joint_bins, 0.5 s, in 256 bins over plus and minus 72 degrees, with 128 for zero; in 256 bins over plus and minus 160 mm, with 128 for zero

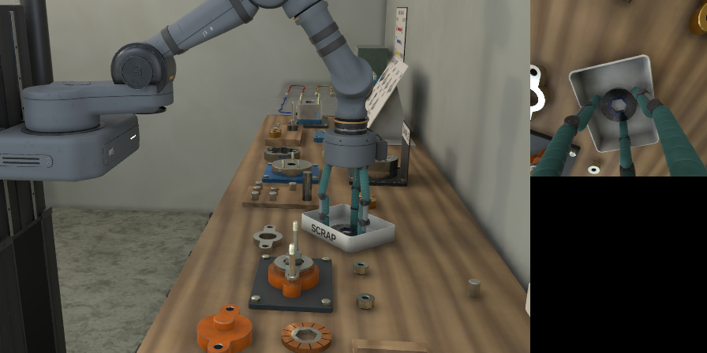R joints -20 19 50 97 -10 38 14, 606 65 867, 0 -1 -100, 37 93 0, 72. Torso joints 803. Base. Camera 549 -1053 1295, -9 96 -28, 100 10 0

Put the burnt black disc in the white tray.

128 127 122 129 127 133 127 155 128 128 128 128
